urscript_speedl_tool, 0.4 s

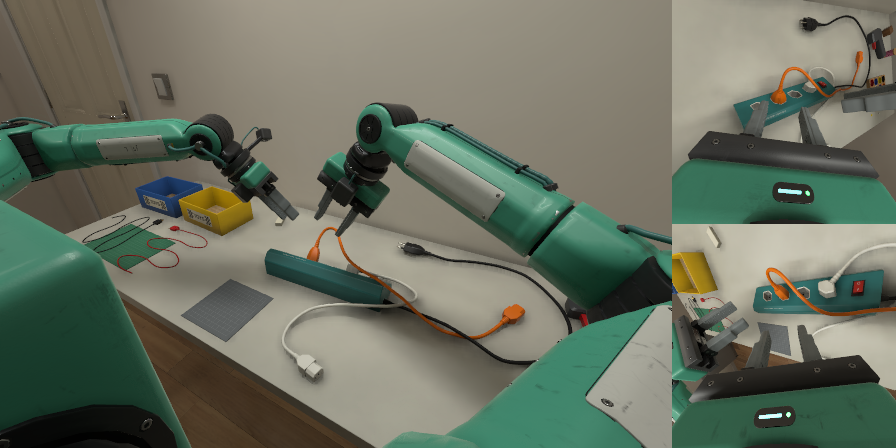R -19 297 532, -44 87 23, 76 50 -41, 40. L -114 316 606, 60 80 1, 51 -37 -77, 46. Camera 468, -2 50 87, 100 3 0

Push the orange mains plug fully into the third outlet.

speedl(in_tool([-0.001, 0.003, 0.002, 0.00, 0.00, 0.00]), a=5) # right
rq_move(162) # right
speedl(in_tool([-0.003, 0.003, -0.002, 0.00, 0.00, 0.00]), a=5) # left
rq_move(148) # left
